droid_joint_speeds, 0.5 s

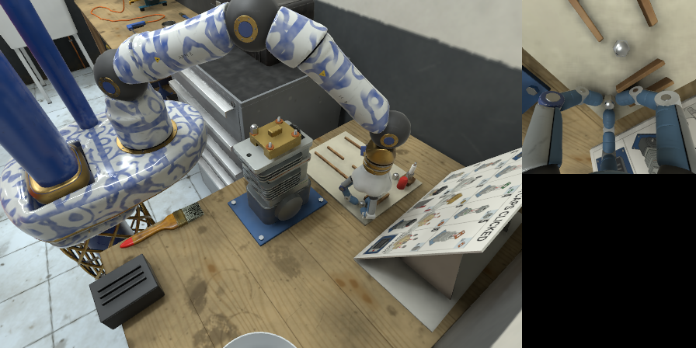R joints 47 62 -5 68 6 50 14, 433 -451 11, 0 0 -100, 38 -92 0, 22, tips 0 -19 132, 17 9 132, -16 9 132. Torso joints 578. Base. Camera -11 -678 622, 36 58 -73, 82 -57 -4

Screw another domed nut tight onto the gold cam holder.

[0.00, 0.00, 0.00, 0.00, 0.00, 0.00, 0.00, 0.94, 0.000, 0.011, 0.000, -0.011, -0.006, 0.000, 0.012, -0.008, 0.000, 0.000, 0.000, 0.000, 0.000]
